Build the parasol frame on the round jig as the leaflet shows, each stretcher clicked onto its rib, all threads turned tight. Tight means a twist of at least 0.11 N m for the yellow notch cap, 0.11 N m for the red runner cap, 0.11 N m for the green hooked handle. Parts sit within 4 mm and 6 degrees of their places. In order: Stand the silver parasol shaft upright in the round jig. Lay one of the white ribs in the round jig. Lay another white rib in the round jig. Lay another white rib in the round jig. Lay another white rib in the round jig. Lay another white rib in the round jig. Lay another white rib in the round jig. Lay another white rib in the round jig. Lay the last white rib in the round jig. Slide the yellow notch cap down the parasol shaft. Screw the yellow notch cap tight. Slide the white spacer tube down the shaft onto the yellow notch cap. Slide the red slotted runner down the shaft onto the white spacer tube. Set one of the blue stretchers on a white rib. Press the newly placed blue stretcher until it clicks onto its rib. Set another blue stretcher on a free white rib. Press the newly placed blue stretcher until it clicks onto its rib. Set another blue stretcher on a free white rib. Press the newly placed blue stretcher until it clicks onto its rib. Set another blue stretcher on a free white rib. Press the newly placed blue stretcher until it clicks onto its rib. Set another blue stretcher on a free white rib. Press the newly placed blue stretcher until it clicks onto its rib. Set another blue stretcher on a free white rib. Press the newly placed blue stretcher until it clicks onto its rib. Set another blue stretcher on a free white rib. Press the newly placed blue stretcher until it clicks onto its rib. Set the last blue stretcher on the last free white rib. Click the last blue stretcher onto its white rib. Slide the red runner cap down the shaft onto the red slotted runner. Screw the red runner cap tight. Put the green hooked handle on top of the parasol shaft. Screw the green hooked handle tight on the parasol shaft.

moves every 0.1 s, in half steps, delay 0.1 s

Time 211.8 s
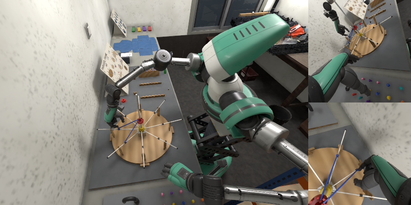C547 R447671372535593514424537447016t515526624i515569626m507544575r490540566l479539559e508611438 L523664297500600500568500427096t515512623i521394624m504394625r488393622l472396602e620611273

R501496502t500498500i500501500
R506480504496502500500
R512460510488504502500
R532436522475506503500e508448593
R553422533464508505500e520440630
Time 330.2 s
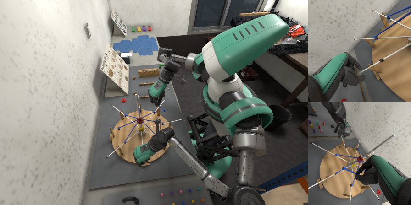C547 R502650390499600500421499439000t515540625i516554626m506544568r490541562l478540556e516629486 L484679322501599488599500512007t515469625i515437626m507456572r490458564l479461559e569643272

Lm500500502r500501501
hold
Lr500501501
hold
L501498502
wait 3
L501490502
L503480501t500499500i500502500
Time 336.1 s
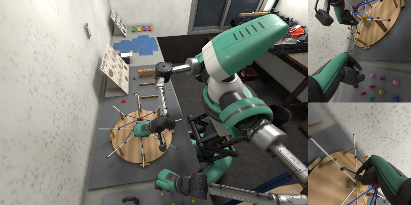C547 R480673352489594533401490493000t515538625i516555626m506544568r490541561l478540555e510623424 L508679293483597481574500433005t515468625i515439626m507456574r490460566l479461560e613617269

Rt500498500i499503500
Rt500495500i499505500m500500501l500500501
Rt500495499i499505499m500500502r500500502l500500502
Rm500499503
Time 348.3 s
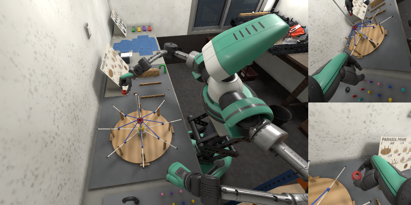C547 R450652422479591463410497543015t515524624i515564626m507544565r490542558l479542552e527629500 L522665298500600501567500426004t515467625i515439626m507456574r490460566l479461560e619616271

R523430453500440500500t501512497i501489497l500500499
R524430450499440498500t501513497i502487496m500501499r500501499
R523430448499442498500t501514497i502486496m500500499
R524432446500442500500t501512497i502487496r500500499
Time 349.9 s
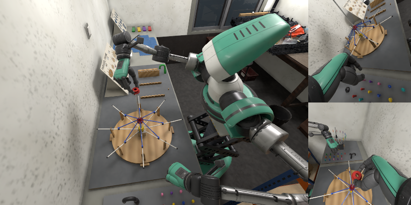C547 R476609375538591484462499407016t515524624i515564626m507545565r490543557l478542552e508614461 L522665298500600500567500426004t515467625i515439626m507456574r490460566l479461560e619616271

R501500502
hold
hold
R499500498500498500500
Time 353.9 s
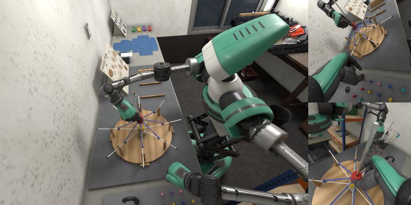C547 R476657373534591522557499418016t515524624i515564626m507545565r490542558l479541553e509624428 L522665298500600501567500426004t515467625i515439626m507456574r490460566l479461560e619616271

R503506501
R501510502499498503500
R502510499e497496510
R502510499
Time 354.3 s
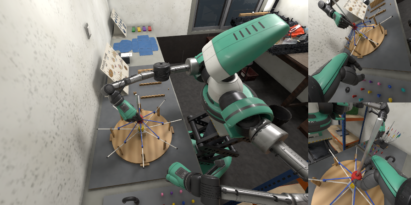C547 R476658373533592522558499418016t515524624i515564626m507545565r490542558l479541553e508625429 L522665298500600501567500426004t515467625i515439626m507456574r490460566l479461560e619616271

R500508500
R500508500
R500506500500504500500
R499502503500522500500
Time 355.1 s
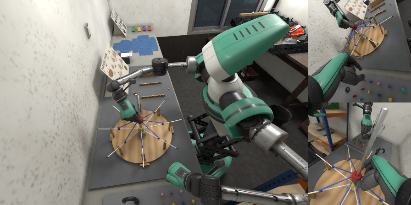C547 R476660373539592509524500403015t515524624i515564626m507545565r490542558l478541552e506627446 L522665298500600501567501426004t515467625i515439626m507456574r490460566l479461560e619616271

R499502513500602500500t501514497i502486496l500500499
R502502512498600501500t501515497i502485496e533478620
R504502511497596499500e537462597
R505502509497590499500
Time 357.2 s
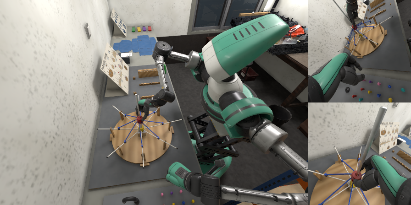C547 R478661375470591473432499573018t515523624i515567626m507545563r490543556l478541551e509606453 L522665298500600500567500426004t515467625i515439626m507456574r490460566l479461560e619617271

Ri500506499m500498507r500497504l501498505
Rt500499500i500502499m499498507r500498506l500499504
Rt500502500m499500506l500499503
Rt500503500m499501504l500500502
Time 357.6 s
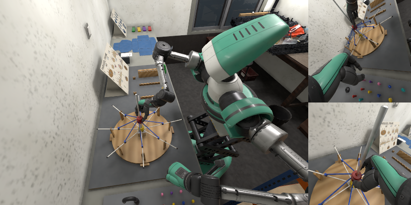C547 R478661375470591473432499573023t515520624i515572625m507543569r490540560l478540555e509606453 L522665298500600501567500426004t515467625i515439626m507456574r490460566l479461560e619617271

Ri500499500m500500502r500500502
Rm500500502r500500502l501500502
Rr500500502
Rr500500502l500500502
R500498500498488501500t500498500i500502500m500501501l500500502
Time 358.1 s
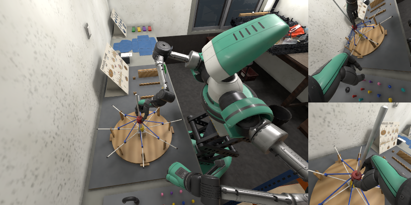C547 R478661375470591473431499573020t515522625i515572625m506543574r490540565l479539558e509606453 L522665298500600501567500426004t515467625i515439626m507456574r490460566l479461560e619617271

R497496499496466501500
R496494500496438501500i500501500
R493496503497410499500e521512610
R493498505498392501500e532520623
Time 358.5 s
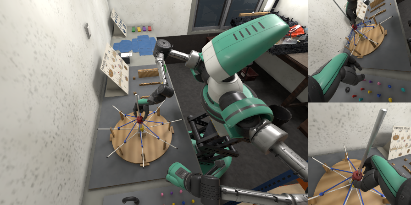C547 R477660374480591463412500547023t515520625i515574625m506544574r490540566l478539560e510607462 L522665298500600501567501426004t515467625i515439626m507456574r490460566l479461560e619617271

R493498503498388501500e535526607
R493498503498396501500e531518574
R491498499498410501500
R493496498498420501500
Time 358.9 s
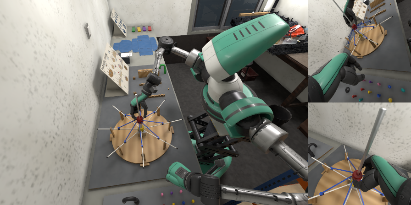C547 R477660375512591460404500472023t515520625i515574625m506544574r490540566l478539560e516611483 L522665298500600500567501426004t515467625i515439626m507456574r490460566l479461560e619616271

R492498497498424501500
R492498495498424501500e482564486
R494500496498424501500e471582464
R494502496500416500500
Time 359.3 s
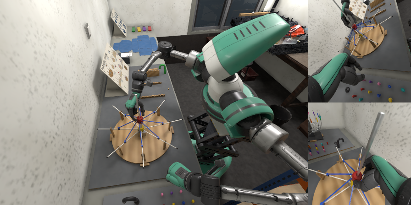C547 R476660375531591472434500425023t515520625i515574625m506544574r490540566l478539560e515619483 L522665298500600500567500426004t515467625i515439626m507456574r490460566l479461560e619616271

R495500493498402501500
R500500489498392501500
R502502489498394501500
R501502491500402500500t500503500i500497500
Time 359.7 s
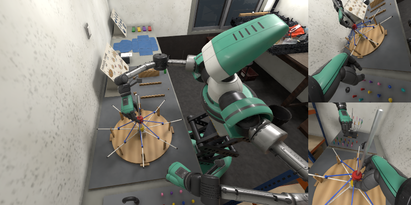C547 R476660374542591499499499400024t515520625i515574625m506544574r490540566l478539560e507630465 L522665298500600500567500426004t515467625i515439626m507456574r490460566l479461560e619617271

R500502494501418502500t500504499e503476357
R503500497501440502500t501509498i501493499m500500497r500500498l501500498
R502498499501468502500t500505500i500497500m500499500r500500501l501500500
Rt500502501i500497501m500500501r500500501
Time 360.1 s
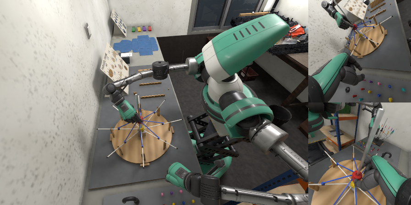C547 R476660373537591519550498413015t515526623i516569625m506544573r490540565l479539559e507627437 L522665298500600500567500426004t515467625i515439626m507456574r490460566l479461560e619616271

Rt500499500i499500500
Rt500504498i500494498m500501498r500500498l500500499
Rt501510497i501489497m500500497r500500497l500500497
R500500500501504502500t501511497i502489497m500500497
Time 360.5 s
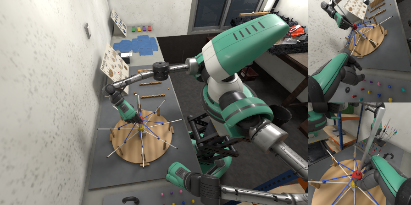C547 R476660374536591520551499414015t515526623i515568625m506544573r490540565l479539559e507627434 L522665298500600500567500426004t515467625i515439626m507456574r490460566l479461560e619616271

R499500503501524502500t501512497i502489497m500500497r500500497l501500497
R498500507500550500500m500500497r500500497
R498500511499578498500t501512498m500500497r500500497l500500498e493516638
R498500511499596498500m500500497r500500497l500500498e508508655
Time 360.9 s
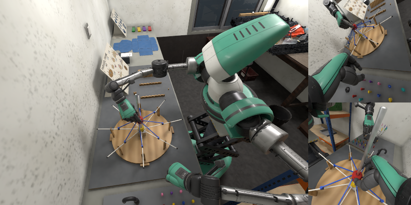C547 R476660374540591512529500404013t515527623i516567625m506544569r490540561l479539555e506629444 L522665298500600501567501426004t515467625i515439626m507456574r490460566l479461560e619616271

R502500512500606500500i501489497m500500497l500500498
R504500511500608500500m500500497r500501497l500501498
R505500509497600499500e538464605
R507500506497588499500m500501497l500501498e535448574
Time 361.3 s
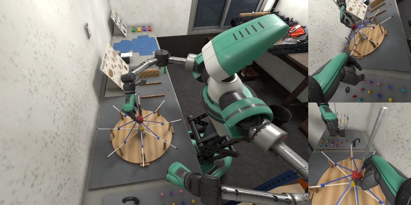C547 R476660375537591482455500410013t515528624i516567625m506544565r491541558l479540553e510628474 L522665298500600501567501426004t515467625i515439626m507456574r490460566l479461560e619617271

R506500504500580500500t502511497r499501499
R506500504500578500500
R508500503499578498500e512454510
R507500502499578498500r500501499l500501500
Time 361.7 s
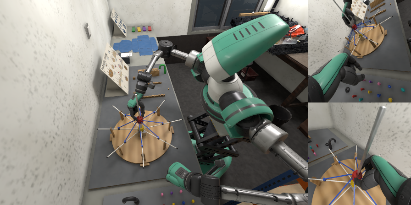C547 R477661375520591463413499451013t516528624i516567625m506545563r490541557l478541551e516618485 L522665298500600501567501426004t515467625i515439626m507456574r490460566l479461560e619617271

R506500500502586499500
R506500500502594499500e477466436
R507500497500604500500
R507500495500610500500e467472382
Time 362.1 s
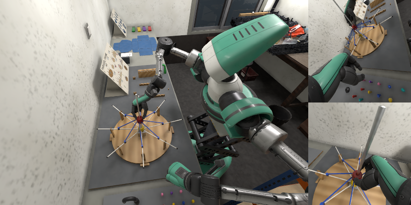C547 R477661375495590458401500513013t516528624i516567625m506545563r490542556l478542551e514611479 L522665298500600500567500426004t515467625i515439626m507456574r490460566l479461560e619617271

R507498495502600499500e474482377
R507498495502578499500r500501500e485492399
R505500496502550499500t500505499i500495499
R502500499502522499500t500499500i500501500r500499500
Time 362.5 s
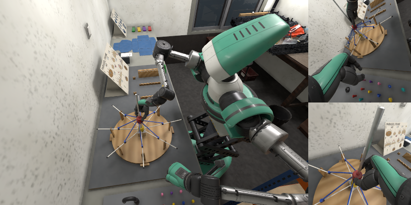C547 R477660374470590469428500570014t516528624i516567625m506545563r490543556l478542551e509607457 L522665298500600500567500426004t515467625i515439626m507456574r490460566l479461560e619616271

Rr500499500
Rt500499500i500501500
hold
hold
R498498501502478499500t500498500i500502500
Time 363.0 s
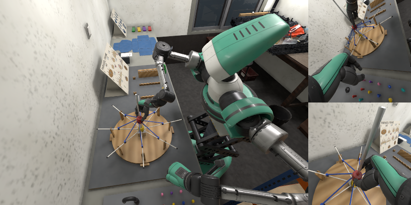C547 R477660375469590471432500573017t515526624i516569625m506545563r490542556l478542551e509607453 L522665298500600500567500426004t515467625i515439626m507456574r490460566l479461560e619616271

R496498501502452499500
R495498504499422498500e515504595
R494498507499400498500t500497500m500499505r500498502l500500502
R493496505500392500500t500497500i499501500m500499506r500499506l500500503e531524614
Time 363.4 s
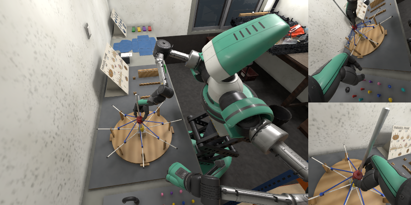C547 R477660374480591463412500548019t515524624i516571625m506545563r490542556l478542551e510607464 L522665298500600501567501426004t515467625i515439626m507456574r490460566l479461560e619616271

R493498503498394501500i499502500m500500506l500499503e533520592
R494498500497404499500m500500506r500500503l501498505e525516559
R491496499497416499500m500500505r500500502l501498504
R491498499497422499500m500500502r500500502
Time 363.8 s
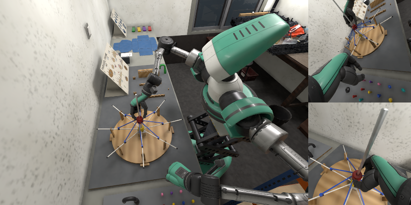C547 R477660375511591461403501474022t515521624i515573625m506544570r490541562l478540555e516611483 L522665298500600500567501426004t515467625i515439626m507456574r490460566l479461560e619616271

R490498497497424499500m500500502r500500502l500500502
R494500496498422501500t500499501r500500502e478564476
R495500493498418501500r500500502l500500501e469584452
R495502493497406499500e466576423
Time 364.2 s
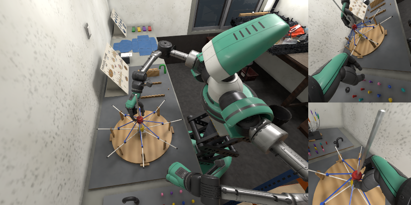C547 R476660375531591473432501426023t515521624i515573625m506543574r490540564l479540559e514620482 L522665298500600500567500426004t515467625i515439626m507456574r490460566l479461560e619616271

R497500493497396499500
R500500489498392501500
R500502489498396501500t500503500i500499501
R502502493500414500500t500505499i500498500
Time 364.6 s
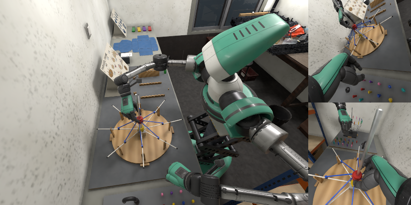C547 R476660374542591500499500400023t515520625i515573625m506543574r490540566l479539559e507631461 L522665298500600500567500426004t515467625i515439626m507456574r490460566l479461560e619616271

R503502497501436502500t501509498i501493499m500500498r500500498l500500499
R500500500501464502500t500505500i500496500m500500501r500500501l500500501
Ri500497500m500500501r500500501
Rt500499500i500500501
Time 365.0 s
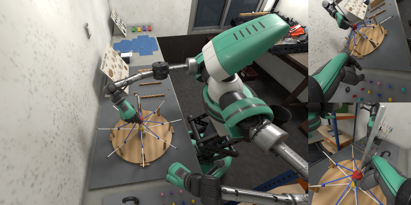C547 R476660373538591518545499411015t515527624i515569625m506543573r490540565l478539559e507628437 L522665298500600500567500426004t515467625i515439626m507456574r490460566l479461560e619616271

Rt500505499i501494499m500500498r500500498l501500499
Rt501511497i502489497m500500497r500500497l501500497
R500500500501504502500t501512497i501488497m500500497
R499500503501522502500t501514497i501487497m500500497r500500497l501500497e493502548
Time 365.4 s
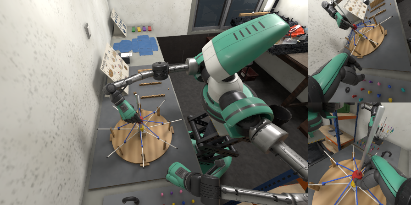C547 R476660374538591519546499411013t515527624i516568625m507543572r490540564l479539559e507628436 L522665298500600501567500426004t515467625i515439626m507456574r490460566l479461560e619616271

R498500507500546500500t501514496m500500497r500500497
R499500509500574500500m500500497l500500498
R500500511500592500500m500500497r500500497l500500498
R502500510500602500500e525500644
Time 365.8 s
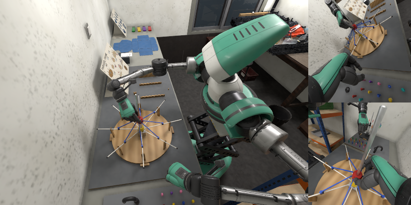C547 R476660374541591507517500401012t515528624i515568625m507543569r490540561l479540555e506630453 L522665298500600501567501426004t515467625i515439626m507456574r490460566l479461560e619617271

R504500509500606500500t501512497m500500497r500501497l500501498e534480628
R505500509500602500500e538468603
R505500509500592500500m500500497r499501498l500501498e532462571
R507502506500584500500e524462546
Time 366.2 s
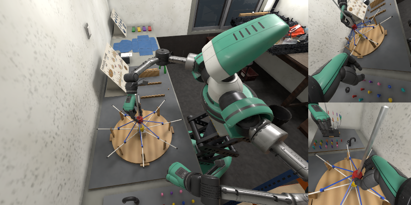C547 R476661375535591478445501416012t515528624i515568625m507544565r491541558l479540553e512627479 L522665298500600501567501426004t515467625i515439626m507456574r490460566l479461560e619617271

R508502503500582500500e515470522
R507502502500582500500m500501499r500501499l500501499
R507502502500586500500
R508502499500596500500
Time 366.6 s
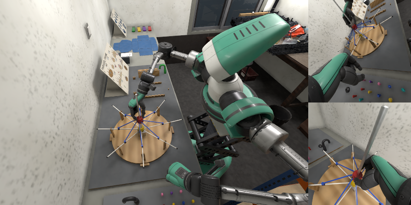C547 R477661375516591462407500463013t515528624i515568625m507544563r490541557l478541552e516621485 L522665298500600500567501426004t515467625i515439626m507456574r490460566l479461560e619616271

R507500497502606499500e465480419
R507500497502610499500e462474390
R507500495503606501500e468478377
R507500495503586501500
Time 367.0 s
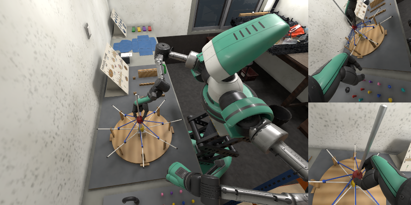C547 R477661375486591460406501535013t515528624i515568625m507544563r490542556l478542551e510617471 L522665298500600500567500426004t515467625i515439626m507456574r490460566l479461560e619617271

R505500496502560499500t501509498i501492498r500501500
R504500499502532499500t500502500i500498500r500501500
Rt500499500i500501500r500499500
Rt500499500i500501500r500499500
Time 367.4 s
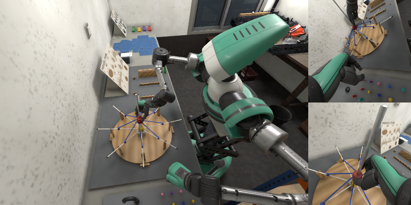C547 R477661374469590471432500573014t515528624i515568625m507544563r490543556l478542551e507616454 L522665298500600500567500426004t515467625i515439626m507456574r490460566l479461560e619616271

Rt500498500i500502500
hold
hold
Rt500498500m500499503r500499502l500499501
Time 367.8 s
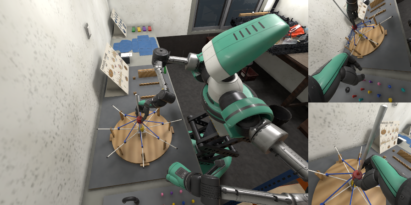C547 R478661374469591472432500573017t515526624i515570626m507544563r490542556l478542551e507616453 L522665298500600501567500426004t515467625i515439626m507456574r490460566l479461560e619616271

Rm500499506r500498503l501497503
Rt500498500m500500506r500499506l501498505
Rm500500506l500499503
Rm500500506r500500503l500500502
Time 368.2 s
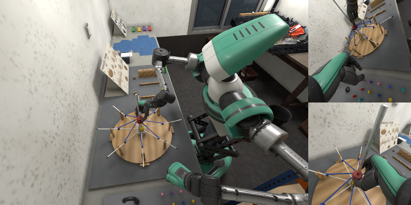C547 R478661374469591472432500573018t514524624i515571626m507544568r490540560l479539554e507616453 L522665298500600501567500426004t515467625i515439626m507456574r490460566l479461560e619616271

Rm500499503r500500502l500500502
R498498501500494500500t501497500i500502500m500500502r500500502
R497498503500472500500r500500502
R496496506499446498500r500500502l500500502
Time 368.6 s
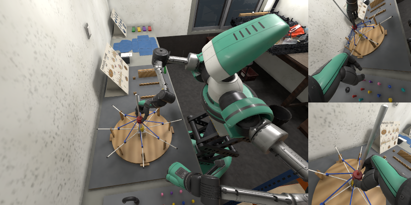C547 R477661374469591471431500572019t515523624i515571626m507543573r490540564l478539557e507616454 L522665298500600501567500426004t515467625i515439626m507456574r490460566l479461560e619616271

R494496507499418498500t500499500m500500501e520500602
R491498505498398501500r500500501e531510621
R493498505498392501500l501500501e537522614
R493498503499394498500e535518585
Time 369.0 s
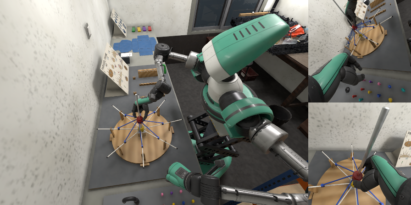C547 R477661375490591460403500525023t515521624i515573626m507543574r490540565l478539559e510617473 L522665298500600501567501426004t515467625i515439626m507456574r490460566l479461560e619616271

R491496499497404499500e525510555
R493496498498414501500e512512525
R493498498498418501500
R492496495497418499500
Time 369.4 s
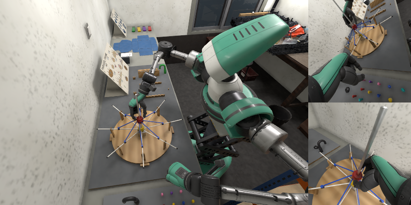C547 R477661375519591464410501456023t515520624i515573626m507543574r490540566l479539560e516620485 L522665298500600501567500426004t515467625i515439626m507456574r490460566l479461560e619617271

R493500494497418499500e478558459
R493500494498408501500e470564432
R495502493498396501500e464544400
R498502490497392499500e465516374
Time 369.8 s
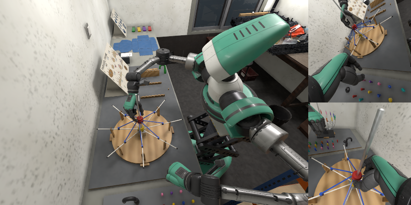C547 R476660375537591481453501412023t515520624i515573626m507543574r490540566l479539560e511630477 L522665298500600500567500426004t515467625i515439626m507456574r490460566l479461560e619616271

R500500489497394499500e475492356
R501500491498404501500t500501500i500498500e488476352
R502500493499424503500t500506499i500493499m500500499r500500499l500500499e503472368
R501500497501448502500t500504500i500495500m499500500r499500500l499500500
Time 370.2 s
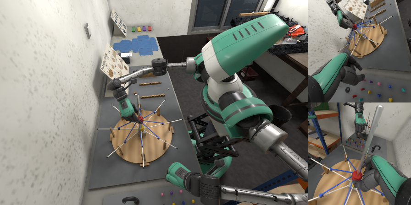C547 R476660374541590510526499404022t515521624i515573626m507543574r490540566l479539560e506630448 L521665298500600500567500426004t515467625i515439626m507456574r490460566l479461560e619617271

R501500502t500504500i500495500l500500501
R499502503503494501500i500496500r500500501l500500501
Rt500503500i500495500
Ri500495499l500500499
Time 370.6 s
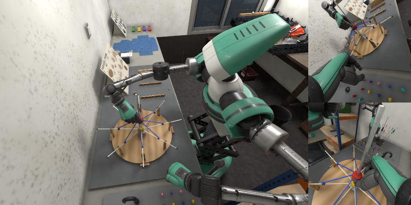C547 R476661374538591520548499412015t515525624i515567626m506543574r490540566l478539560e507628435 L522665298500600501567500426004t515467625i515439626m507456574r490460566l479461560e619616271

Rt500508498i501491497m500500498r500500498l501500497
Rt501514496i502486495m501500497r500500497
Ri502487496r500500497l501501497
R499500503500510500500t501514497i502487497m500500497r500500497l501500497
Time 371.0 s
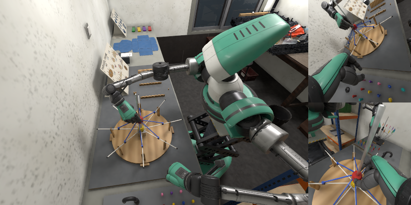C547 R476661374537591520548500412013t515526624i515565625m506543572r490540564l479539557e507627435 L522665298500600501567500426004t515467625i515439626m507456574r490460566l479461560e619616271

R500500504500532500500m500500497r500500497l500500498
R498500507500558500500m500500497r500500497l500500498
R497500510501582502500i502486496m500500497r500500497l500500498e501518643
R500500511501598502500e517508656
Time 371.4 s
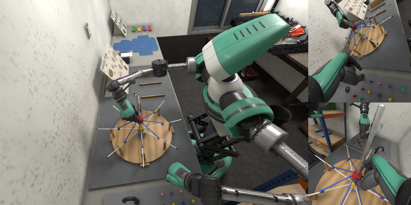C547 R476661374541591509520500402013t515527624i516566626m507543568r490540560l479540554e506630447 L522665298500600501567501426004t515467625i515439626m507456574r490460566l479461560e619616271

R502502512500606500500m500500497r500501497l500501498e531496649
R504502511498606501500e537480623
R505502509498598501500
R507502506500588500500t503513497i501486496m500501498r499501499l500501499
